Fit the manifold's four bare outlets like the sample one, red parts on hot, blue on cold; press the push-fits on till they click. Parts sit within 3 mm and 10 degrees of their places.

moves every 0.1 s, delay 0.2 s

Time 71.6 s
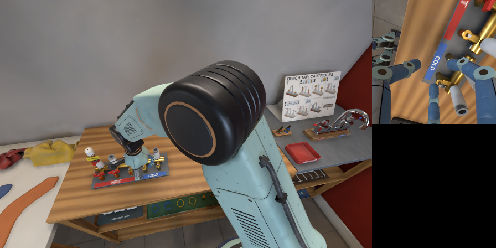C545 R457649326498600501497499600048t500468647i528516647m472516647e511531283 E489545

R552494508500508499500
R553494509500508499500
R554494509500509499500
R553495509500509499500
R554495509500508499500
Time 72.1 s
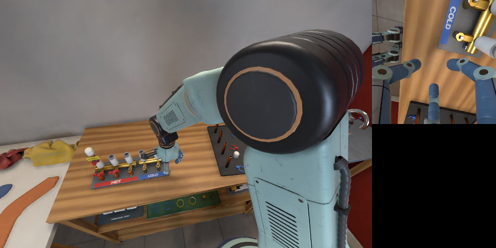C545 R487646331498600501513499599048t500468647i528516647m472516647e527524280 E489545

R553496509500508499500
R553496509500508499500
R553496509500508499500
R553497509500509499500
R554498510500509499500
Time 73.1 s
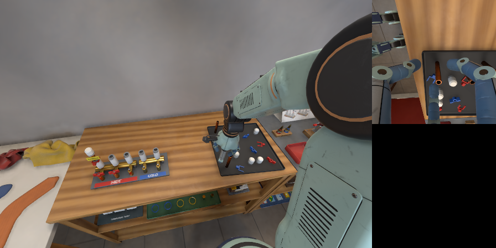C545 R543643340499600501542500591048t500468647i528516647m472516647e547519277 E489545

R553502510500508499500
R554503510500508499500
R554504510500508499500
R553506510500509499500
R554509510500509498500
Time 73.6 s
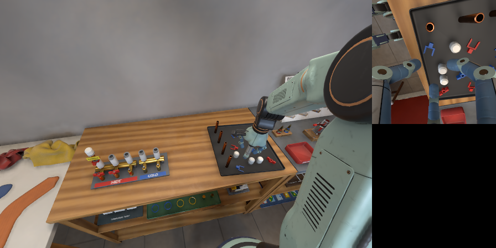C545 R576644345499600501558500582048t500468647i528516647m472516647e558522283 E489545

R554511510500508498500
R552515510500508499500
R549521509500509499500
R542526508500508499500
R531530506500507499500
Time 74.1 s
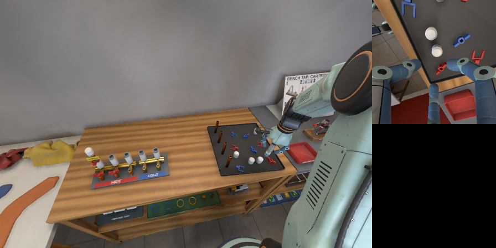C545 R604651350499600500570500571048t500468647i528516647m472516647e572531293 E489545

R518526504500505499500
R508519502500503499500
R502511501
hold
hold
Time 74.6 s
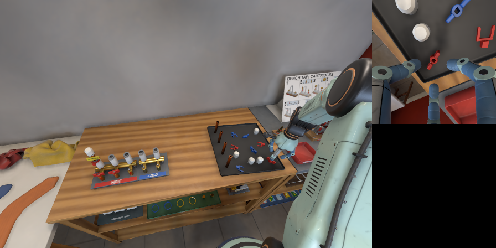C545 R614663352500600500576500565048t500468647i528516647m472516647e580539300 E489545

R500501500t500502500i499499500m501500500
R500506501t500505500i496498500m504498500
R501513501501499500500t500505500
R501519501t500505500i496498500m504497500
R500522500500499500500t500505500i496497500m504497500
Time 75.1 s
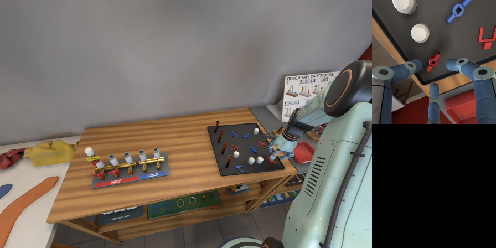C545 R614666352500600500575499566042t500472647i525515647m475515647e581540302 E489545

R500519500t500505500i496497500m504498500
R500513500t500505500i496497500m504498500
Rt500505500i495498500m504498500
Rt500505500i495498500m504498500
R500500499t500505500i495498500m504498500
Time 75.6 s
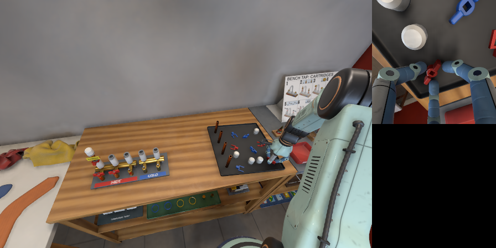C545 R614674352500600500575500566028t500479647i520511647m480512647e583545305 E489545

Rt500505500i495497500m504497500
R500500500t500505500i496497500m504497500
Rt500500499i500499500m505497500
Rt500500499m505497499
Rm506496499
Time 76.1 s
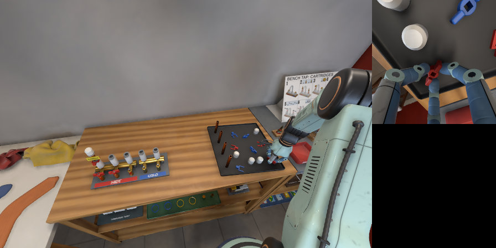C545 R614674352500600500575499566019t500484648i515509647m484510647e583545305 E489545

Rt500502499i498498499m502498499
Rt500509497i490494496m507495496
Rt500514494i483490491m514491491
Rt500517492i482489489m518488488
R500499500i486490491m516488489
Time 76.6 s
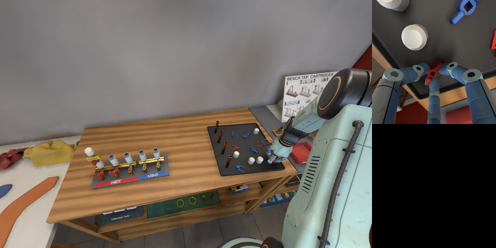C545 R614674352500600500575499566013t500484647i511508646m489508646e583545305 E489545

R499493500500499500500
R497484499500498500500m515488489
R488473498500496500500t500516492i487490491
R478465496500494500500
R466466493500492501500
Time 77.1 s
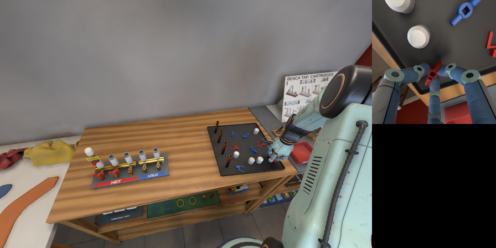C545 R612667351500600501573499569012t500484647i511507645m489508646e580540302 E489545

R458471492499492501500i487490491m514487490
R453476491499492500500
R451480491499492500500
R449484491500492501500
R450487491500492501500
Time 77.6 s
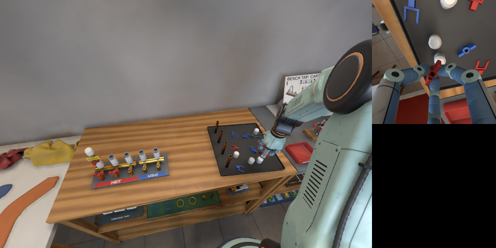C545 R589652347501600500562499579012t500484647i511507645m489507646e565527291 E489545

R450489491499492501500i488489491m513486490
R449491490499492501500
R448492491500492501500
R447493491500492501500
R449494491499492501500
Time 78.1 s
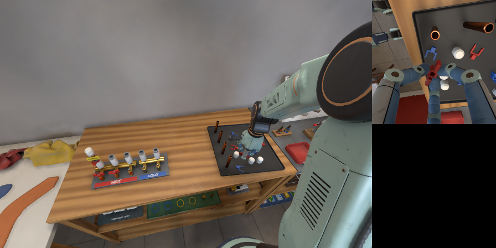C545 R561646342500600501549499587012t500484647i511507645m489507646e553521282 E489545

R448495492499492501500
R447496492500492501500t500517491i489489492m512485490
R448498492500492501500
R448498492500492501500
R448498493500492501500
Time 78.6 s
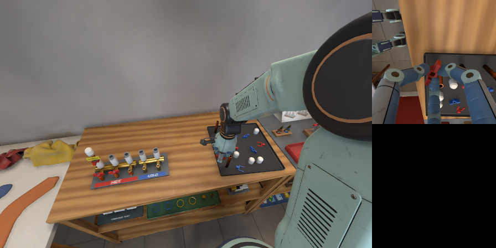C545 R533644337501600500535499594012t500484647i511506645m489507646e544519277 E489545

R448499493500492501500
R446500493499492501500
R447501494499493501500i490489493m512485491
R447502494500492501500
R446503494500492501500
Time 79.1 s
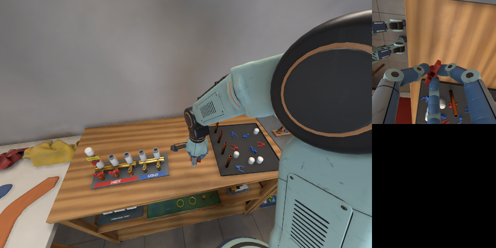C545 R504643332501600500521500598012t500484647i511506645m489507646e535521278 E489545

R447503494500492501500
R447504495500492501500
R446505496499492501500
R446506496499492501500i491489493m511485490
R447506496500492501500
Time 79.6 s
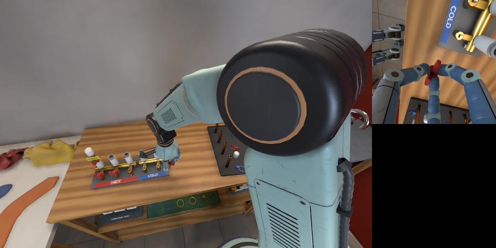C545 R475645329501600500506500600012t500483647i511506645m489507646e521526282 E489545

R447508497500492501500
R447510499500492501500
R448512501500492501500t499518490i492489494m510485491
R450513503500492501500
R457515507500493501500
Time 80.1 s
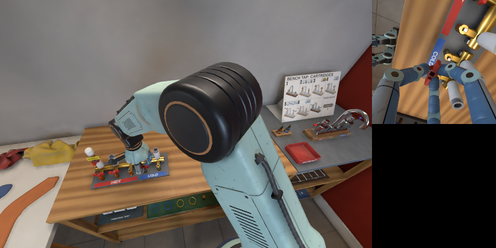C545 R447649328501600500491501600012t500483647i511506645m489506646e504537286 E489545

R468516509500494501500
R481514510500496501500
R491510508501498501500
R497505505
hold
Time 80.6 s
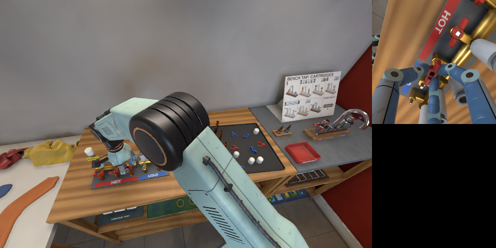C545 R431656332500600499481501598012t500483647i511506645m489506646e493550290 E489545

hold
Rt499519490i493489494
R500501500
R500503501500501499500
R500505501
R499505500500501499500
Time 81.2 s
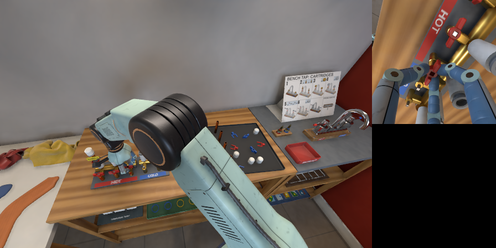C545 R431657332500600500482500598012t500483647i511506645m489506646e493550290 E489545

R500506500
R500506500t499519490i494489495
R500506500
R500505500
R500505500
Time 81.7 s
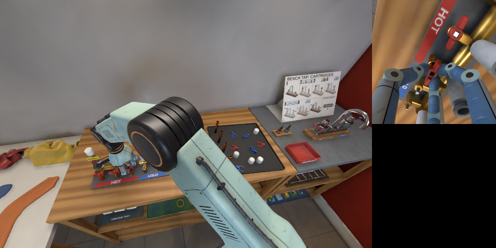C545 R431660332501600500483500598012t500483647i512506645m489506646e491552291 E489545

R500506500
R500506500
hold
R500502500
hold
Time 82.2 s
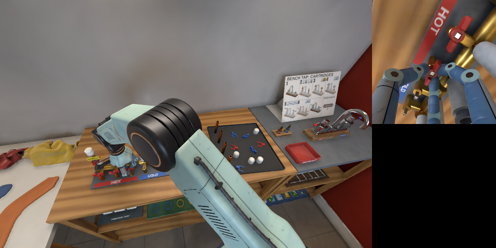C545 R431662332501600500483500598012t500483647i512506645m489506646e491553291 E489545

hold
R500500500
hold
hold
hold
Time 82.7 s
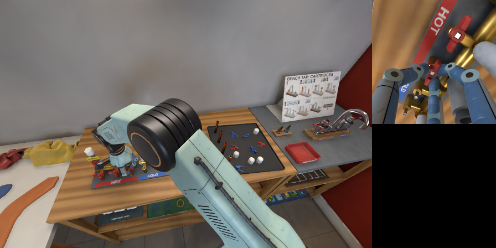C545 R431662332501600500483500598012t500483647i512506645m489506646e491553291 E489545

Rt499513494i495494497m507492495
Rt500503499i499498499m502498499
Rt500498500i501501500m499501500
Rt500496500i503501500m497501500
Rt500494500i507503500m493503500
Rt500494499i508505500m491504500
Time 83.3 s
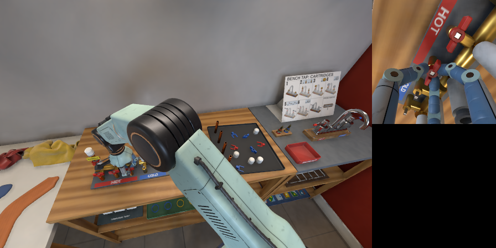C545 R431662332501600500483500598015t500481647i512507646m488508646e491553291 E489545

Rt500497500i506504501
Rm496502501
R500499500t500501500
R500495500
R501489498
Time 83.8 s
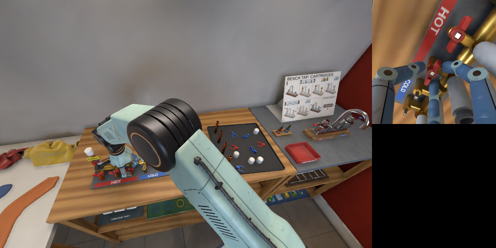C545 R431662332501600500483500598031t500476647i520511646m480512646e491553291 E489545

R502483492
R502482486
R503488480
R504494479
R503498484
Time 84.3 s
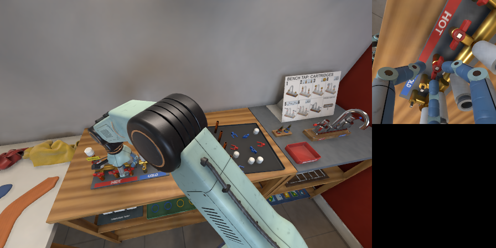C545 R432656329501600500483500598031t500476647i520512647m479512647e493549289 E489545

R502500491
hold
R500500499
hold
hold
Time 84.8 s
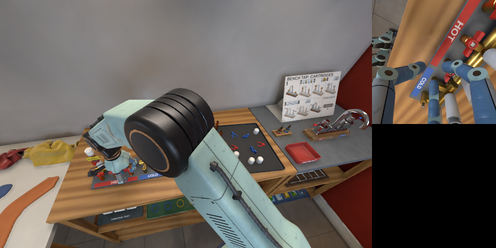C545 R433655322501600500483500598031t500476647i520512647m479512647e495544285 E489545

R506499496t500492500i507504500m493504500
R515498493
R530495498500498500500t500493500i507504500
R543492505
R550491512499497500500
R552491517499497500500
